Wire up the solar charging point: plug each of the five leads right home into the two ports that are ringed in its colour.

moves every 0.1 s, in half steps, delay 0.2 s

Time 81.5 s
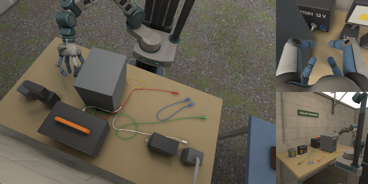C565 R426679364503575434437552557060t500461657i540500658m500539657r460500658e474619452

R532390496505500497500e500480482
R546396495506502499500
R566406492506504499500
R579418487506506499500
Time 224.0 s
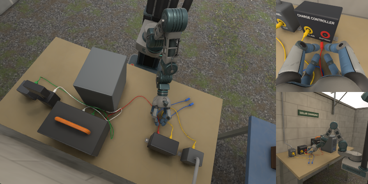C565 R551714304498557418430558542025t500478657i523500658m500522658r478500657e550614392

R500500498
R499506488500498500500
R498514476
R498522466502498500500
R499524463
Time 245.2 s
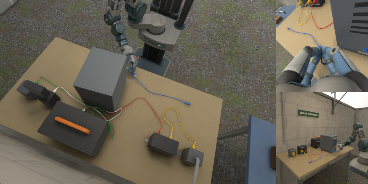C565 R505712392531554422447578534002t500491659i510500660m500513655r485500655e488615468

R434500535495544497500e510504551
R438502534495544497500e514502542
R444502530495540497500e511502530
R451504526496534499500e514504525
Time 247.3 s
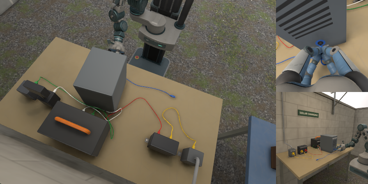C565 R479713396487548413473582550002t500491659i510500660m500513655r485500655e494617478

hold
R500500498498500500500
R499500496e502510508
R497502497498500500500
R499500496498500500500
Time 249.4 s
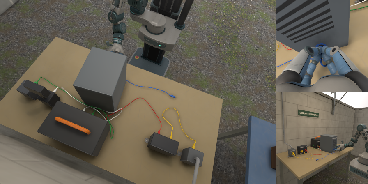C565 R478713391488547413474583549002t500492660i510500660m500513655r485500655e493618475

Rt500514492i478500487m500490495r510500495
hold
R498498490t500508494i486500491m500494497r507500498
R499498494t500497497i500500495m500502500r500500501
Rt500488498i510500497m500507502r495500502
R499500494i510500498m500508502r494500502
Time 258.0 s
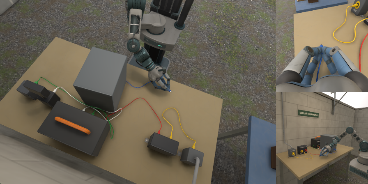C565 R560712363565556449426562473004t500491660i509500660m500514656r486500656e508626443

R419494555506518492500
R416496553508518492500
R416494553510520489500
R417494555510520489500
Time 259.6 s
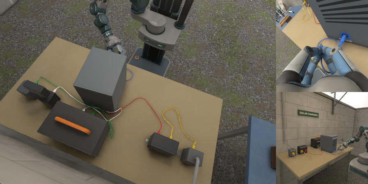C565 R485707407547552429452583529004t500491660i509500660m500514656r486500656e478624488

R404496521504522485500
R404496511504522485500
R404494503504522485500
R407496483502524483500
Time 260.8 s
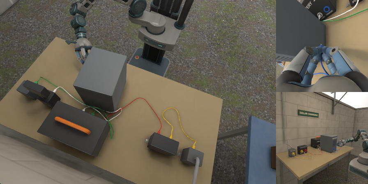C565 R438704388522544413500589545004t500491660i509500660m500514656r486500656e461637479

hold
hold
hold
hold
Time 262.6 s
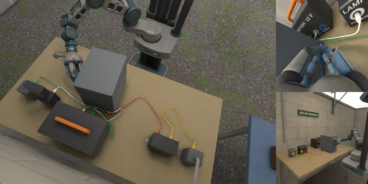C565 R426704364518543412504589545005t500491660i510500661m500515656r486500656e452637456

Rt500512493i481500490m500492496r508500496
Rt500513493i480500489m500491496r509500496
Rr510500496
hold
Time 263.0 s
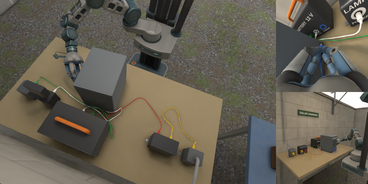C565 R427704363519544412504589545004t500491660i510500661m500514656r486500656e452637455

hold
Rm500491495r509500495 B500500500
R500500498
R499504486500504498500
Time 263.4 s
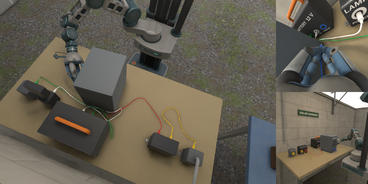C565 R427704363519544412504589545004t500491660i510500661m500514656r487500656e452637455

R499508469499506494500i480500489
R499510455498510492500
R497512445498512490500
R496514443498512490500i482500490m500493496r507500496
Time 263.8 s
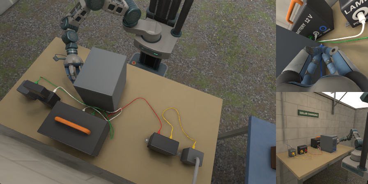C565 R427706357517542411509589544003t500491660i510500661m500514656r487500656e452638451

R496516443496512491500t500510495i485500492m500497498r504500498
R499518445496512493500t500509496i487500493m500498499r502500499
R499520445499510494500
R499522447499506496500t500510495i485500492m500497499r503500498
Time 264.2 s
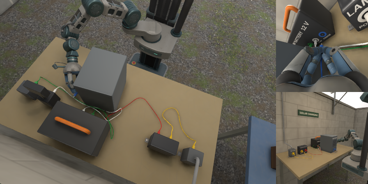C565 R426709345512539409519589541003t500491660i510500661m500513655r487500656e452642442

R501524452500504498500t500511495i484500492m500496499r505500498
R502518465t500512494i482500491m500495498r506500497
R501512477500502498500t500511493i484500490m500494497r507500497
R502506489i483500489m500493496r508500496
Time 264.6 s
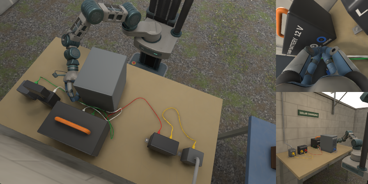C565 R426714334510539408522589540002t500491660i510500661m500512655r488500656e451646434

Rt500512493i482500489r508500496
Rt500506496i491500494m500501500r501500499
R500498500t500505497i492500495m500501501r499500500
Rr500500499
Ri492500495r501500499
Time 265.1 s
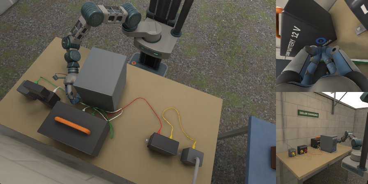C565 R426714333510538408523589540003t500491659i511500660m500513656r487500656e451647433

R499494506t500505497r502500500
R499484521
R500478541500498502500i492500496
R502474559501496506500t500504497i493500496
R507476570502490510500t500503497i494500496e504472557
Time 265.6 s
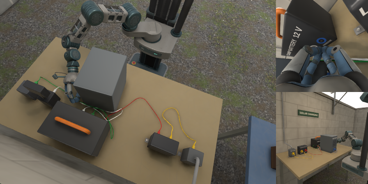C565 R426712336510538408523589540003t500491659i511500659m500513656r487500656e452644436

R510480576503486512500t500499498i499500497m500501500r499500500e503478561
R511488578506484515500t500493499i506500498m500502501r498500501e504478557
R514492575506480517500t500492499i508500499r498500501e505480552
R516494572505476519500t500493500m500502501r498500501
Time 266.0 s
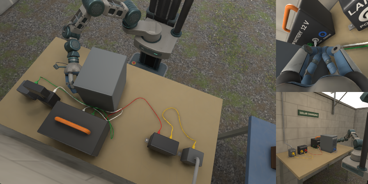C565 R428708352513541410513590543006t500489657i512500658m500513656r487500656e453638449

R515498570506474523500t500497501i503500501
R515500562508474525500t500500501
R515504554508472525500i499500500
R514504548508472525500t500502500
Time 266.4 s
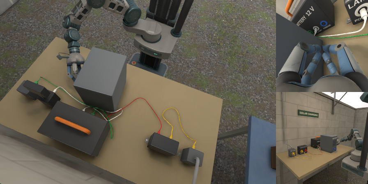C565 R431707367521548414491588547015t500481657i518500658m500515657r485500657e454634458

R515506544508474525500i498500500
R516504539508474523500
R515506536508474523500
R510506533505478521500
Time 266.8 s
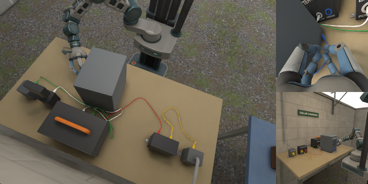C565 R435708378527557422465581547013t500483658i517500658m500515657r485500657e456632463

R511504526504484516500t500501500i499500500
R508502515504490509500
R501500506
R500500502500498500500
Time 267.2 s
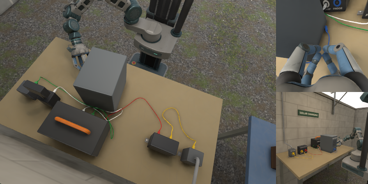C565 R437709384529563428448573543013t500484658i516500658m500515657r485500657e458629465

R500500500
hold
R500502492504498499500t500505500i494500500m500496501r504500501
R503506479509496496500
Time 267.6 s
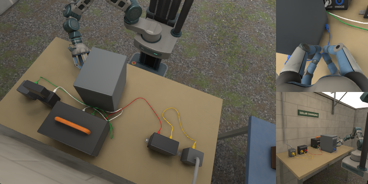C565 R437709385530564429447573543012t500484658i516500658m500515657r485500657e458630465

R504514458515494492500t500506500i494500500m500495500r505500500
R508522438522490488500t500506500i494500500m500494500r506500500
R511528434524488488500t500506499i494500499m500493499r507500499
R512532439522490488500t500504498i495500497m500496498r504500498
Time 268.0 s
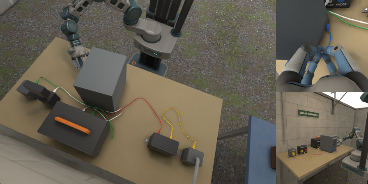C565 R438712377537569438448571548004t500489659i512500659m500512658r488500659e454634455

R512532456517492492500t500507496i490500495m500492495r509500495e484546442
R511530477m500491495
R506526492t500507497m500492496r509500496
R502522500
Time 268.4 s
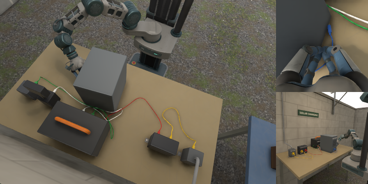C565 R441719367545573449450568553002t500490659i511500659m500511658r489500659e451642442

R500518500r508500496
R500514500t500506497i491500496
R500508500
R500504500t500507497i490500495m500491496r509500496
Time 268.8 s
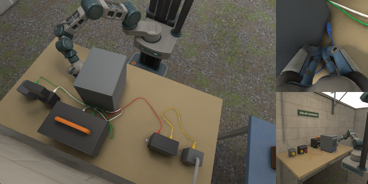C565 R441723367545573449450568553002t500490659i511500659m500511658r489500659e450644442

R498504507i489500495m500491496
R491502521t500508496m500491496r510500495
R483502533
R478502538
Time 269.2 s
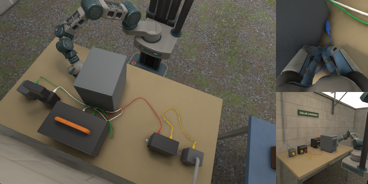C565 R441724368545573449449568553001t500490659i511500659m500510658r489500659e450644443

R480502538
R480502536
R480502538
R478502538
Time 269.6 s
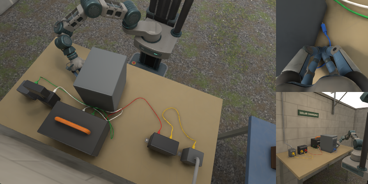C565 R437724376545573449449568553001t500490659i511500660m500510658r489500659e448644448

R478502538
R480502536
R480502536
R480502538
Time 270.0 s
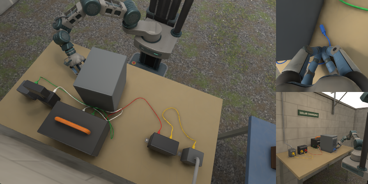C565 R433724383545573449449568553001t500490659i511500660m500510658r489500659e446645452

R485500530
R493498512
R501492498
R506482490
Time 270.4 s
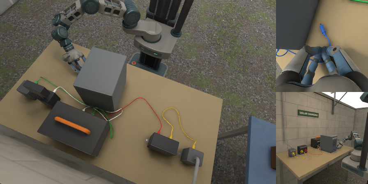C565 R429724390545573449450568553001t500490659i511500660m500510658r489500659e445646456

R506474490t500506497i490500495m500493496r509500496e504496499
R504470493t500500498i498500496m500500497r501500497e504492499
R501470498497500503500t500491499i507500498m500508499r493500499e510482508
R503472495486502512500t500489499i511500498m500511499r489500499
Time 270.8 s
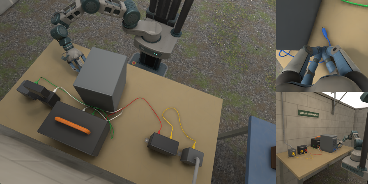C565 R430720388545573449449568553002t500490659i511500660m500511659r489500659e446644455

R501478498480502517500
R500484500478502520500t500495500
R500492498479502522500
R500494500477504522500
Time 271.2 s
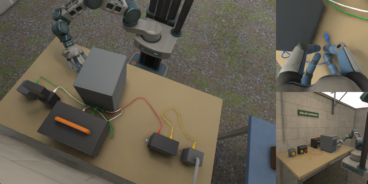C565 R430714387538571441444568547022t500479658i520500657m500520657r479500658e451637461

R500494500479504522500
R500496500480502519500
R500498498483502516500
R500498500486502512500
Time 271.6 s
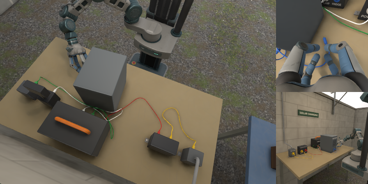C565 R430713386525566429434565537025t500478658i522500657m500522657r478500658e456633467

R502498500491502506500
hold
hold
R500500500
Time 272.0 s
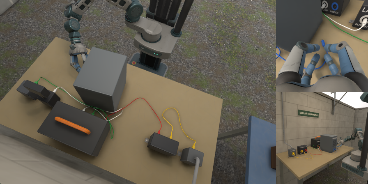C565 R430712386519561423430563533025t500478658i522500657m500522657r478500658e457632469

hold
R499500494499496502500
R499504486495486505500
R496506476494478508500
R493508471492474508500
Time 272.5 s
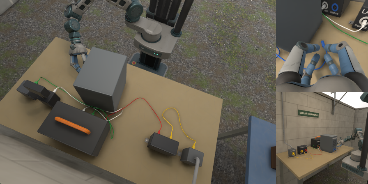C565 R430713385522560423427562528025t500478658i522500657m500522657r478500658e456634468

R495508472490474509500
R497506478492480508500
R499504486495488505500
R501502494499494502500
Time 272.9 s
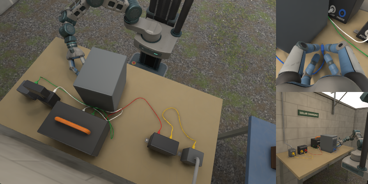C565 R429714379532558425420558511025t500478658i522500657m500522657r478500658e449642462

hold
hold
R503506495
R505516488
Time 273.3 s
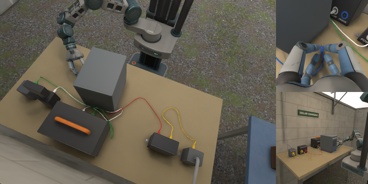C565 R429714378533557425419558508025t500478658i522500657m500522657r478500658e449643461

R508522482
R508524482
R507522486
R504520491500502500500
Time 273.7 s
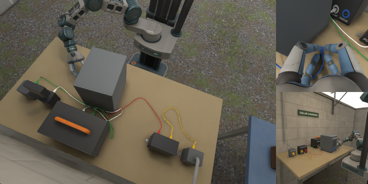C565 R430719375533557425419558508025t500478658i522500657m500522657r478500658e448645459

R501518496e500516500
R501518498
R500516500
R500516500r499500500
